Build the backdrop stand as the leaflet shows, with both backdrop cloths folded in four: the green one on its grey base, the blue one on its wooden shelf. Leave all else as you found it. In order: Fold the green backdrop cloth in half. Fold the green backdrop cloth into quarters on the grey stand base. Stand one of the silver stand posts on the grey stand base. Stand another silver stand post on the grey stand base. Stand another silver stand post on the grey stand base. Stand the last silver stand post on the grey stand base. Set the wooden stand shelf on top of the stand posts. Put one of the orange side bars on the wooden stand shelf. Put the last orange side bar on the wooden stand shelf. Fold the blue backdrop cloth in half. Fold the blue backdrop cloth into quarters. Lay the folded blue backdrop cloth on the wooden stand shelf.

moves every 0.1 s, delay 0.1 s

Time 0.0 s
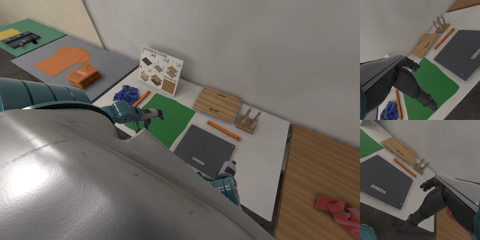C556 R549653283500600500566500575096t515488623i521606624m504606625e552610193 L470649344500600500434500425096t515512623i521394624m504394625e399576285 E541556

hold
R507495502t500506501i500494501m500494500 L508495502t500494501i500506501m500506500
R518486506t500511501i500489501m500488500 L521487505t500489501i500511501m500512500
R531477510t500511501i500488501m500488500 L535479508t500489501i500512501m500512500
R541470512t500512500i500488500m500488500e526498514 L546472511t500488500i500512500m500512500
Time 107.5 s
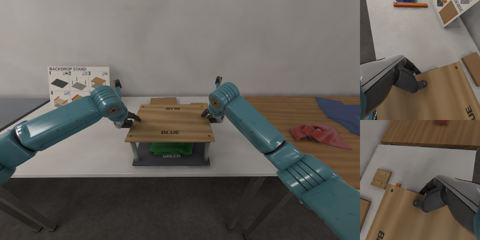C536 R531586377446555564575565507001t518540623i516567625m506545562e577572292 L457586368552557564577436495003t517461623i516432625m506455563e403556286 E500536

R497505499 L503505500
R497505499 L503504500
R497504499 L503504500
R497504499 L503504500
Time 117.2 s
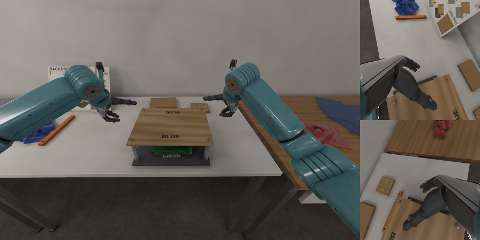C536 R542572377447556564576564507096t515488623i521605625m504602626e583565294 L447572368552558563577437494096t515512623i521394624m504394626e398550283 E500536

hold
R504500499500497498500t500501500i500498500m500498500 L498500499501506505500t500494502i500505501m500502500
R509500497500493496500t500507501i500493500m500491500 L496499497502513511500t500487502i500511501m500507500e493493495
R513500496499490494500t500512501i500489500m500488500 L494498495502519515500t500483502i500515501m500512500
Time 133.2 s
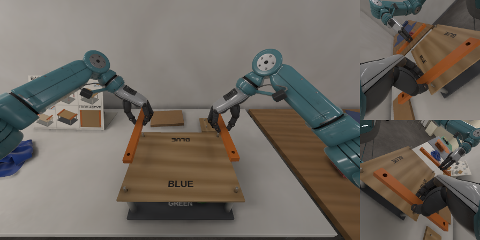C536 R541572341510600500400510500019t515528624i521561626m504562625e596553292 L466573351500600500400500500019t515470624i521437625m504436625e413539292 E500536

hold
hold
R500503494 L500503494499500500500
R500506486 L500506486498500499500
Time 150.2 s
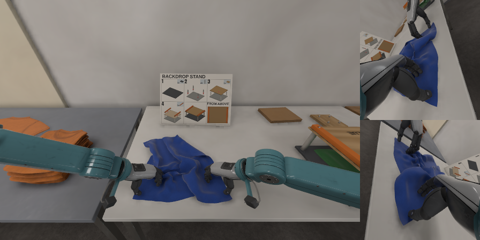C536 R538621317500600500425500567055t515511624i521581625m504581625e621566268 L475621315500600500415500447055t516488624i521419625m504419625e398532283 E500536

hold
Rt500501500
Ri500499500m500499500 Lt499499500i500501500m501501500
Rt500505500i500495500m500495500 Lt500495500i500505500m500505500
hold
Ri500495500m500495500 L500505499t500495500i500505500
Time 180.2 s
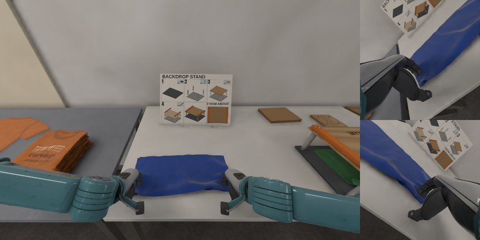C536 R546617308500600500499500600056t515511624i521582626m504582625e618574267 L465617307500600500499500400056t515489624i521418625m504418625e393551279 E500536

R487482517500481500500 L514482506500519500500e497482500
R483488525500474500500 L518488509500526500500e499485499
R480491529500470500500 L520492510500530500500e499488499
R478493530500468501500 L521494511500531500500
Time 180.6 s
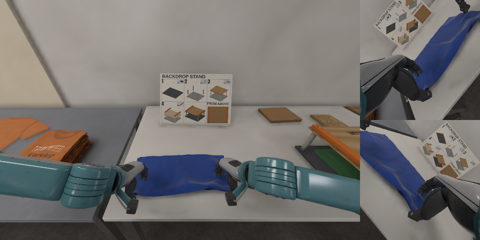C536 R541609314500600500473500596056t515511624i521582626m504582625e618569270 L470609309500600500473500404056t515489624i521418625m504418625e392543278 E500536

R477496530500468501500 L523496511500532500500
R476498529500468501500 L525498509500532500500
R473501526500468500500 L528502507500531500500
R470505524500468500500 L531505505500530500500e524489518
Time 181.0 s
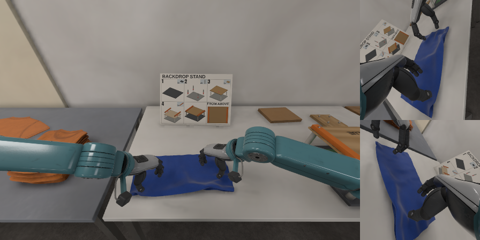C536 R531607326500600500432500573056t515511624i521582626m504582625e613565278 L480607313499600500432499427056t515489624i521418625m504418625e395539281 E500536

R467509522500468500500 L533508503500530500500e530489520
R466510521501468500500 L534509503500530500500e533493520
R466510520501468500500 L534510502500530500500
R469509519501471500500 L532510502500528500500
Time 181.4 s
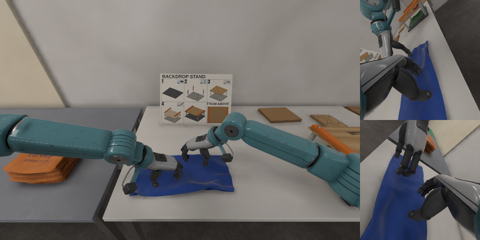C536 R517610336501600499406501534056t515511624i521582626m504582625e597565288 L494610315499600500407499464056t515489624i521418625m504418625e407535289 E500536

R474507516501476500500 L526508501500523500500
R483505511501484500500 L518505500500516500500
R492502505501493500500
hold
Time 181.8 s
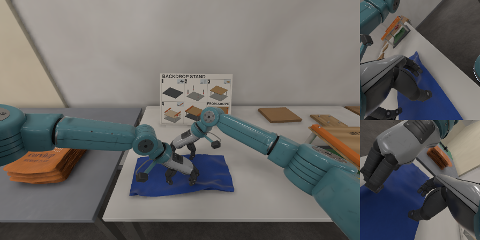C536 R506613343501600500400501499056t515511624i521582626m504582625e578565295 L506613315499600500400499496056t515489624i521418625m504418625e419541295 E500536

L500500500
R501501500500500500500
hold
hold
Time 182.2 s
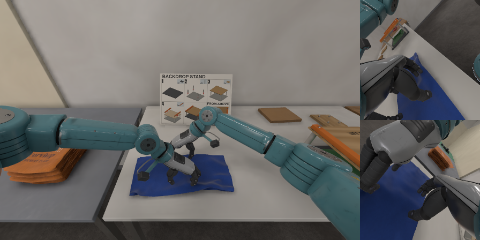C536 R505613343501600500400501497056t515511624i521582626m504582625e577565295 L506614315499600500400499498056t515489624i521418625m504418625e419541295 E500536

R500506505500498500500 L502506499500498499500
R499513509500496500500 L503513500500496499500
R499517507 L502517500
R500517503 L501517500500499500500
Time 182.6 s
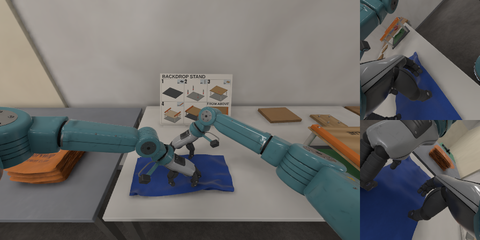C536 R505616345500600500400500494056t515511624i521582626m504582625e574566295 L507616315500600500400500495056t515489624i521418625m504418625e419542295 E500536

R500513500 L501514500
R500509500500500499500 L500509500e503502501
L499505500
Lm500499501
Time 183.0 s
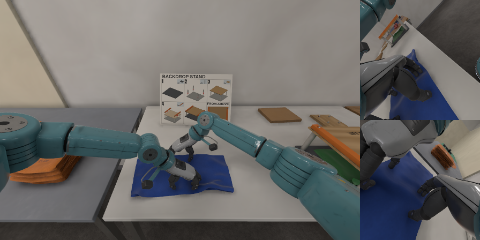C536 R505621346500600500400500493056t515511624i521582626m504582625e572568295 L507621316500600500400500494056t515489624i521418625m504419625e421545296 E500536

Li500499500
R501504500i500501500 Lt500499501m500498501
Rt500503500i500497500m500498501 Lt500496501i500503500m500502501
R501505500t500505500i500495500m500495500 Lt500494500i500505500m500504500
Lt500495500m500505500
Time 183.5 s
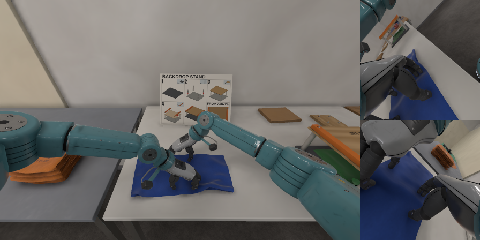C536 R505621346500600500400500493054t515512624i521581625m504581625e572568295 L508621316500600500400500494054t515488625i521419625m504419625e421545296 E500536

Rt500505500i500495500m500495500 Lt500495500i500505500m500505500
Ri500495500m500495500 Lt500495500i500505500m500505500
Rt500504500i500495500 Li500505500m500504500
Rt500504500i500495500m500495500 Lt500495500i500505500m500504500
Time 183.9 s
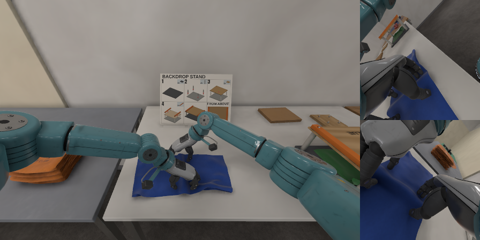C536 R505621346500600500400500493045t515516625i521576625m504575625e572568295 L508621316500600500400500494045t515485625i521424625m504425625e421545296 E500536

Rt500505500i500495500m500496500 Lt500495500i500505500m500504500
Ri500495500m500496500 Li500505500m500504500
R501506500t500505500i500495500m500496500 Lt501495500i500505500m500504500
Rt500505500i500495500m500496500 Lt501495500i500505500m500504500
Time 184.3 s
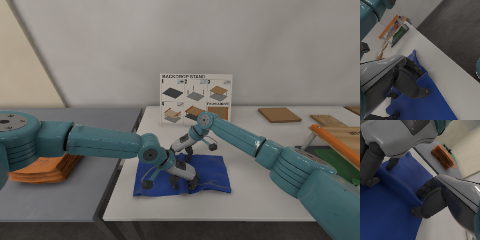C536 R505621346500600500400500493037t515519625i521572625m504570625e572568295 L507621316500600500400500494037t514481625i521429625m504430625e421545296 E500536

Rt500505500i500495500m500496500 Lt501494500i500505500m500504500
Rt500506500i500495500m500496500 L499506500t501494500i500505500m500504501
R501505501t500506500i500495500m500496500 Lt500494500i500505500m500504501
Rt500506499i500495500m500496500 Lt500494500i500505500m500505500
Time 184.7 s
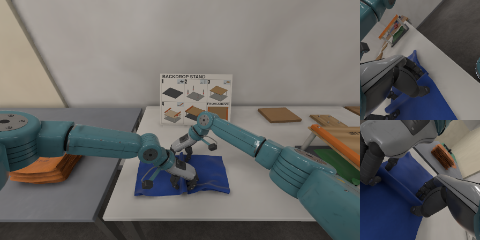C536 R505621346501600500400501493027t515524625i521566625m504566625e572568295 L508621316500600500400500494028t515477625i521435625m504435625e421545296 E500536

Rt500506499i500495500m500496500 L498505500t500494500i500505500m500505500
Rt500506500i500495500m500496500 Lt501493500i500505500m500505500
R502505500i500495500m500496500 Lt501493500i500505500m500505500
R502506500t500504500i500495500m500496500 Lt501493499i500505500m500505500
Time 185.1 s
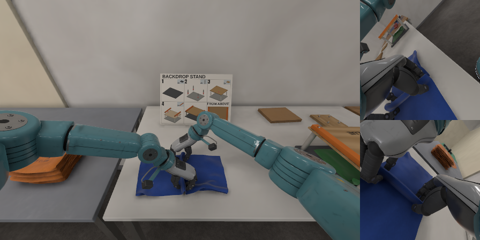C536 R505621346501600500400501493016t515530624i521561625m504561625e571568295 L507621316500600500400500494016t515472625i522441625m504441625e421544296 E500536

Rt500505500i500495500m500495500 Lt501493499i500505500m500505500
Rt500506500i500495500m500495500 Lt500493500i500506500m500505500
Ri500495500m500495500 Li500506500m500505500
R501505500t500507500i500494500m500495500 L498506500t500494500i500506500m500506500
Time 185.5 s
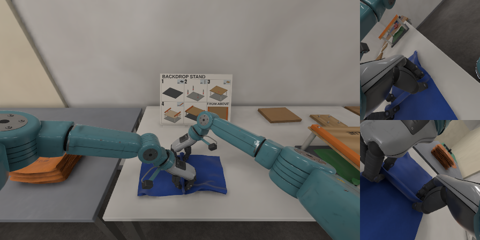C536 R505621346501600500400501493007t515533625i521556626m504555625e571568295 L508621316500600501400500494006t515467625i522446626m504446626e421544296 E500536

Rt500508499i500493499m500495500 Lt500498499i499507498m500506499
R502506500t500508499i500499499m500495500 Lt500492498i499505499m500503499
Rt500504499m500495500 L498506500t501485495i499508497m501504497
Rt501508498i499493498m500498499 L498505500t502478493i498512495m501506497
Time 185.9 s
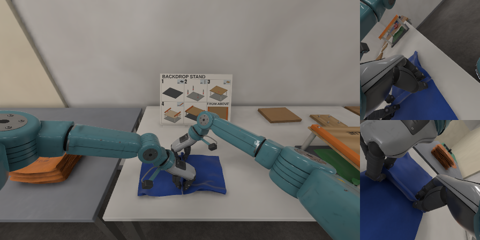C536 R505621346501600500400501493001t515537625i521554626m504551626e571568295 L507621316500600501400500494002t515466625i521450625m504449626e421544296 E500536

Rt501515495i499487496m501497497 Lt502476491i498513494m501507496
Rt502522492i498483494m501495496
Rt502523491i498484493
R501505500m500493497 L499506501t504476492
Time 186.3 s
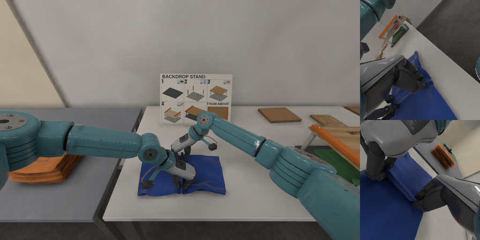C536 R505621346501600500400501493000t515537625i520552626m504551625e572568295 L507621316500600500400500494000t513466625i518451625m504449625e421544296 E500536

hold
L498506500
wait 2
R501501499 L498502502
R501496498 L498497504
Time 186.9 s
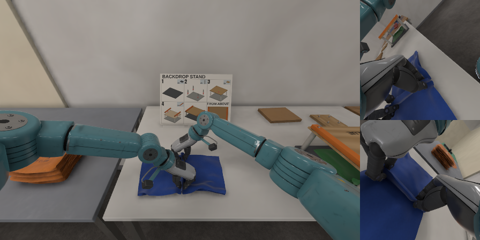C536 R505621346501600500400501493000t514537625i518552626m503551626e572568295 L507621316500600500400500494000t513466625i518451625m504449625e421544296 E500536

R501489497 L499490504
R500483497 L500484503
R500484498 L500484502
R500489500 L499488501
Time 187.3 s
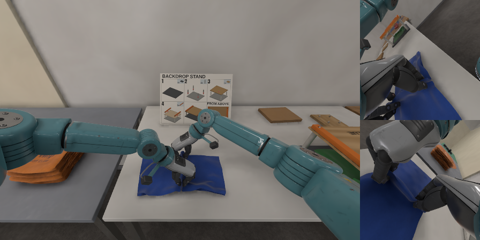C536 R505617344501600500400501493000t514537625i517552626m503551626e574566295 L507617317500600500400500494000t513466625i518451625m504449625e420543295 E500536

R500494500 L500494500
hold
hold
L500500500
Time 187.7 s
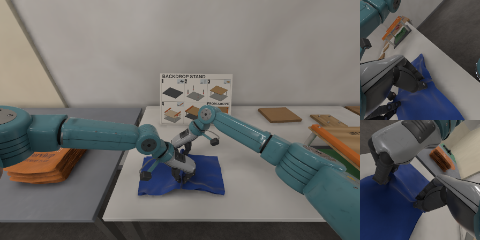C536 R505614344501600500400501493000t514537625i517552626m503551626e575565296 L507614317499600500400499494000t513466625i518451625m504449625e419541295 E500536

hold
R499497500 L499497500
R497487500 L496487500
R494474500500501501500 L493474500e491485496
R491463500 L489463501499501500500e488480494
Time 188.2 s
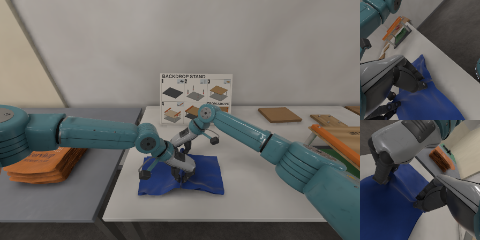C536 R505611344501600500400501493000t514537625i517552626m503551626e575564296 L506611317500600500400500494000t513466625i518451625m504449625e418540295 E500536

R489456500500502500500 L488456501499502500500e485478492
R488453500 L487453501
R488452500500501500500 L487453500500501500500
R488452500500502501500 L486452500500502500500
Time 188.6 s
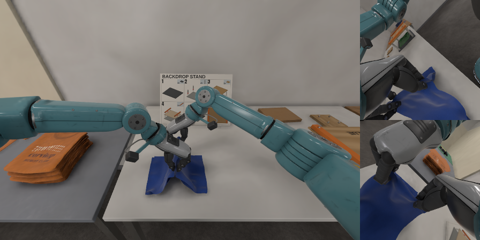C536 R500594344501600500400501496000t514537625i517552626m503551626e573556298 L501594317500600500400500495000t513466625i518451625m504449625e413531292 E500536

R488452500e489471504 L486452500e489481490
R489453500500502500500 L487453501499502500500e492481491
R489456500 L488456501e494483492
R491464500 L490463500e496486494
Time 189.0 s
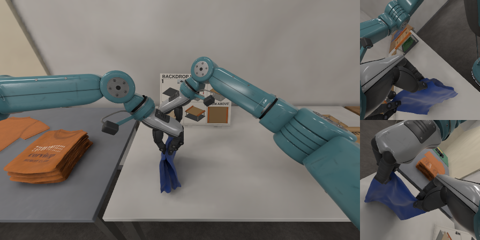C536 R495573344500600500400500498000t514537625i517552626m503551626e568544300 L496573317500600500400500498000t513466625i518451625m504449625e408524287 E500536

R493473501500501500500 L493473500500501500500e498490495
R497486501 L496486500
R499496500
L500501501
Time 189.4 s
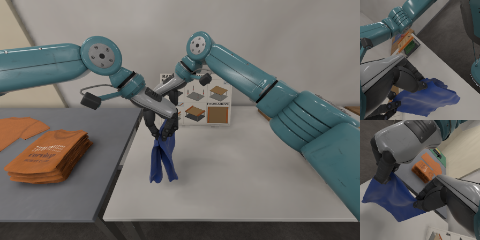C536 R492561344500600500400500499000t514537625i517552626m503551626e563536300 L492561317500600500400500500000t513466625i518451625m504449625e406519285 E500536

hold
hold
hold
hold
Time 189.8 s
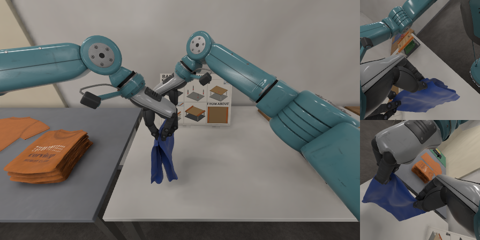C536 R492561344500600500400500500000t514537625i517552626m503551626e563536300 L492561317500600500400500500000t513466625i518451625m504449625e406519285 E500536

R500499500 L500499500e500503502
R500493499e495501498 L500493499e500512504
R500484499e490497495 L500484499e502515505
R500477499e487489493 L500477499501500500500e505511504
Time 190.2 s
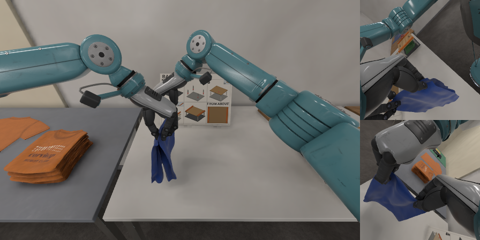C536 R492561344500600500400500500000t514537625i517552626m503551626e562537300 L492561317500600499400500500000t513466625i518451625m504449625e406522286 E500536

R500474498501500500500e487484493 L500475499e508506503
R500476499e488481492 L501476500e508500501
R500478501e488478492 L500478500e508495499
R500480501e488477492 L500479500e508493499
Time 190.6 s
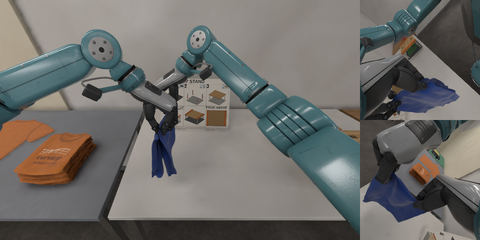C536 R492559348500600501400500500000t514537625i517552626m503551626e557539301 L492559321500600500400500500000t513466625i518451625m504449625e409534291 E500536

R499479500e489476492 L500479501e508493499
R500479500e488476492 L501479501e509493499
R500480501500500500500e488476492 L500481501e510495499
R500486501e489479492 L500485501e509497498
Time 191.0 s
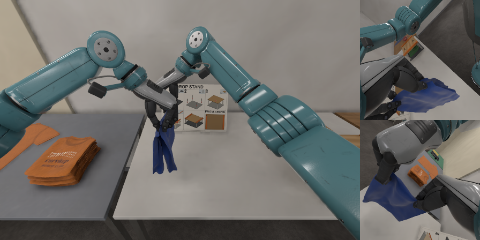C536 R492559352500600501400500500000t514537625i517552626m503552626e552539301 L492559325500600500400500500000t513466625i518451625m504449625e413540294 E500536

R500494501e492489495 Le508504500
R500499501500500500500e495497499
L500501501499500501500
hold
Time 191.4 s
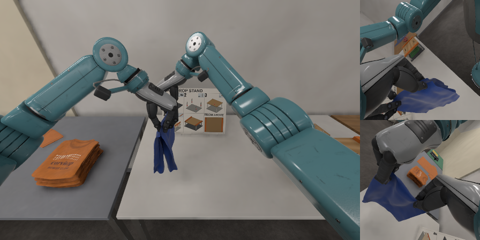C536 R492562354500600500400500499000t514537625i517552626m503552626e549540301 L492562327500600500400500500000t513466625i518451625m504449625e416547296 E500536

hold
R500499499
hold
hold
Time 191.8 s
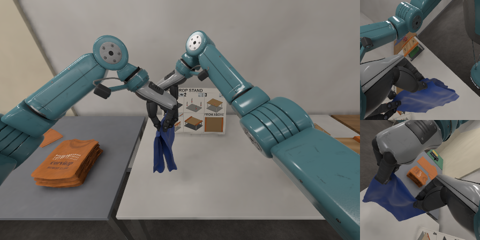C536 R492562354500600500400500499000t514537625i517552626m503552626e549540301 L492562327500600499400500500000t513466625i518451625m504449625e416547296 E500536

hold
B500497500
B500491500
B500483500
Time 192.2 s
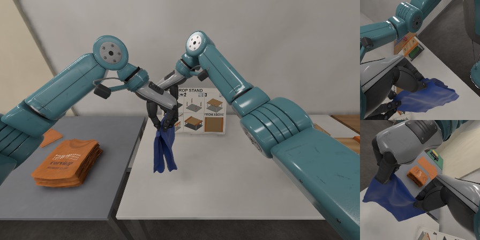C536 R492562354500600500400500499000t514537625i517552626m503552626e549540301 L492562327500600499400500500000t513466625i518451625m504449625e416547296 E500536

B500476500
B500470500
B500464500
B500459500
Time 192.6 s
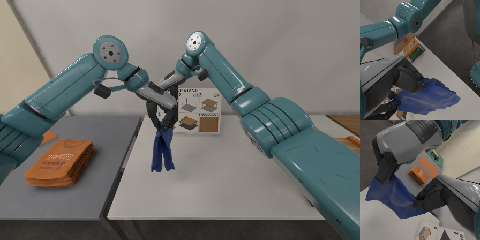C536 R492562354500600500400500500000t514537625i517552626m503552626e549540301 L492562327500600499400500500000t513466625i518451625m504449625e416547296 E500536

B501453500
B501448500
B500444500
B500440500
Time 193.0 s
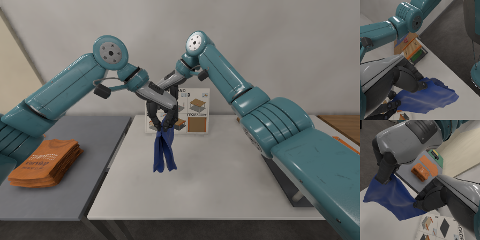C536 R492562354500600500400500499000t514537625i517552626m503551626e549540301 L492562327500600499400500500000t513466625i518451625m504449625e416547296 E500536

B500437500
B500434500
B501432500
B501431500
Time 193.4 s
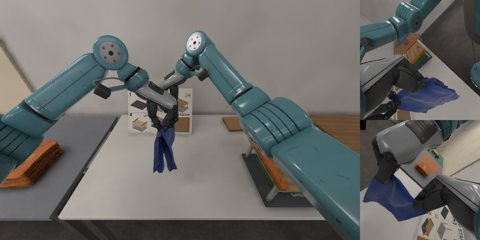C536 R492562354500600500400500499000t514537625i517552626m503551626e549540301 L492562327500600499400500500000t513466625i518451625m504449625e416547296 E500536

B500431500
B500431500
B501431500
B501433500
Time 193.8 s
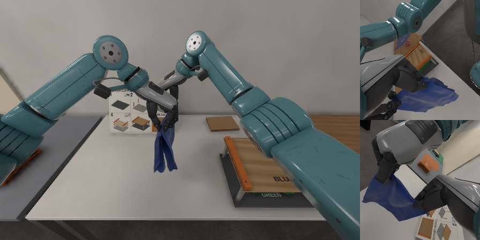C536 R492562354500600500400500499000t514537625i517552626m503551626e549540301 L492562327500600499400500500000t513466625i518451625m504449625e416547296 E500536

B500435500
B500438500
B500441500
B500445500
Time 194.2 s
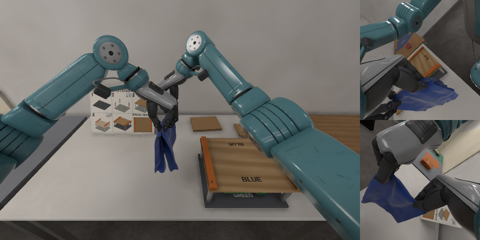C536 R492562354500600500400500499000t514537625i517552626m503551626e549540301 L492562327500600499400500500000t513466625i518451625m504449625e416547296 E500536

B500450500
B501455500
B501460500
L499500500500500499500 B500466500
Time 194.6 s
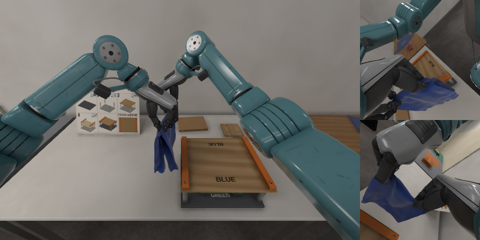C536 R492562354500600500400500499000t514537625i517552626m503551626e549540301 L492562327499600499400499500000t513466625i518451625m504449625e416547296 E500536

B500473500
B500479500
B500486500
B500493500
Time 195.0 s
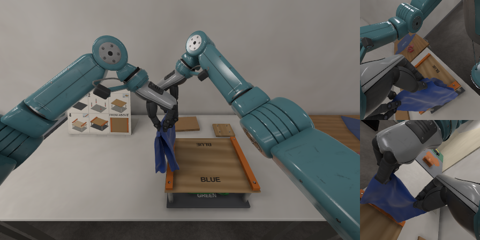C536 R492562354500600500400500499000t514537625i517552626m503551626e549540301 L492561327500600499400500500000t513466625i518451625m504449625e416547296 E500536

hold
hold
hold
hold
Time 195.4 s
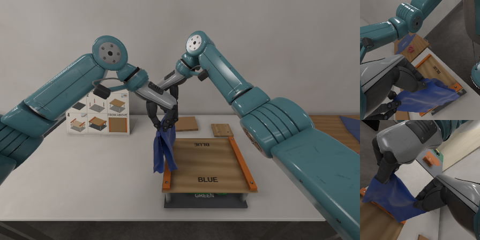C536 R492562354500600500400500499000t514537625i517552626m503551626e549540301 L492562327500600499400500500000t513466625i518451625m504449625e416547296 E500536

hold
hold
hold
hold
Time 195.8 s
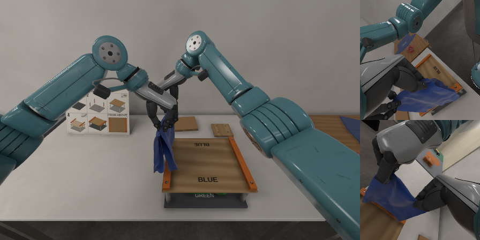C536 R492562354500600500400500499000t514537625i517552626m503551626e549540301 L492562327500600499400500500000t513466625i518451625m504449625e416547296 E500536

hold
hold
hold
R500502500 L500502500
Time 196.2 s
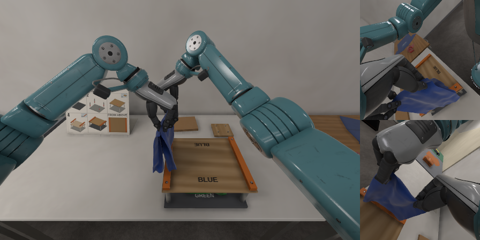C536 R492562354500600500400500499000t514537625i517552626m503551626e549540301 L492562327500600499400500500000t513466625i518451625m504449625e416547296 E500536

R501509499 L502509499
R504518499e512514503 L504519499
R509526499e520518504 L509526499
R514529499e522522502 L514529499
